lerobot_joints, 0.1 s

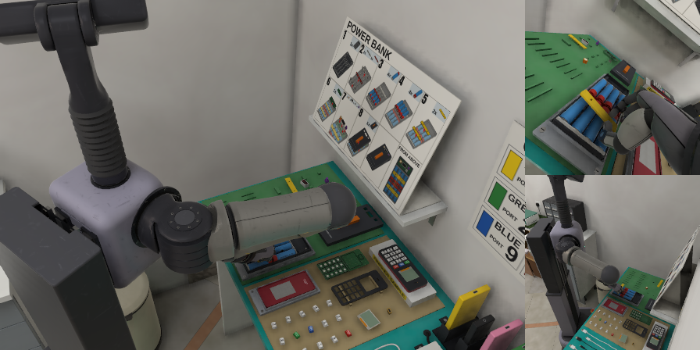R joints 91 36 32 136 9 84 -17, 342 -104 36, 17 21 -96, 88 -48 5, 4, tips 15 27 90, 15 49 92, 5 37 53, -9 36 47. Torso joints 840. Base. Camera -285 -596 1052, 59 45 -67, 61 -79 0
{"j1.pos": 90.5, "j2.pos": 35.6, "j3.pos": 31.6, "j4.pos": 136.1, "j5.pos": 8.7, "j6.pos": 84.1, "j7.pos": -16.7, "grip.pos": 5, "thumb_x.pos": 15.1, "thumb_y.pos": 26.6, "thumb_z.pos": 89.8, "index_x.pos": 15.0, "index_y.pos": 49.4, "index_z.pos": 92.1, "middle_x.pos": 5.4, "middle_y.pos": 37.5, "middle_z.pos": 52.8, "ring_x.pos": -9.1, "ring_y.pos": 35.8, "ring_z.pos": 46.7, "t1.pos": 840.3, "forward.pos": 0.0, "left.pos": 0.0, "turn_left.pos": 0.0}

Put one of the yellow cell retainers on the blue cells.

{"j1.pos": 89.1, "j2.pos": 30.8, "j3.pos": 32.5, "j4.pos": 135.3, "j5.pos": 11.9, "j6.pos": 91.2, "j7.pos": -18.9, "grip.pos": 0, "thumb_x.pos": 14.7, "thumb_y.pos": 30.8, "thumb_z.pos": 88.4, "index_x.pos": 16.0, "index_y.pos": 42.5, "index_z.pos": 88.1, "middle_x.pos": 5.4, "middle_y.pos": 37.0, "middle_z.pos": 53.5, "ring_x.pos": -8.6, "ring_y.pos": 35.3, "ring_z.pos": 47.0, "t1.pos": 840.3, "forward.pos": 0.0, "left.pos": 0.1, "turn_left.pos": 0.0}
